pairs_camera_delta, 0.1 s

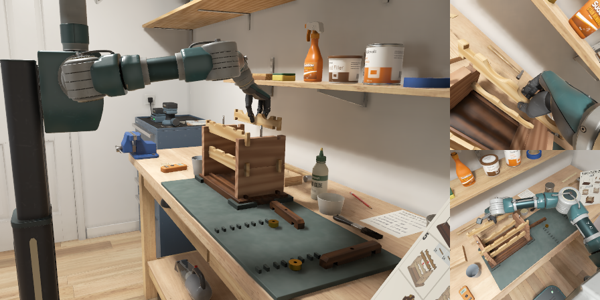R 115 -116 1391, -1 98 21, 85 -10 52, 8, tips 15 33 125, 21 56 126, 4 55 125, -12 52 122, -28 52 109. Base. Camera 448, 1 -98 -21

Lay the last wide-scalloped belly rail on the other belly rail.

position x=+0 y=+5 z=-1 rotation rx=+0.3 ry=-0.4 rz=-0.4 grip=-8 thumb thumb_x=-1 thumb_y=+13 thumb_z=-4 index index_x=-1 index_y=-8 index_z=-3 middle middle_x=+0 middle_y=-1 middle_z=-1 ring ring_x=+1 ring_y=-4 ring_z=-2 little little_x=+0 little_y=+0 little_z=-1 | base forward=+0 left=+0 turn_left=+0.0
